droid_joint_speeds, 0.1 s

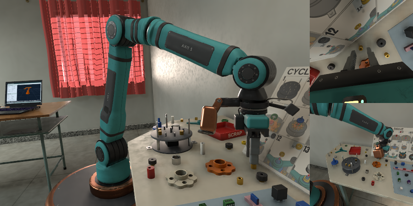R joints 33 13 102 0 65 151, 643 -384 36, 0 -1 -100, -7 -100 1, 33. Camera 491 -923 282, -19 97 -17, 98 18 -6

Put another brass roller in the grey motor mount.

[0.00, 0.03, 0.06, 0.00, -0.09, 0.00, 0.70]
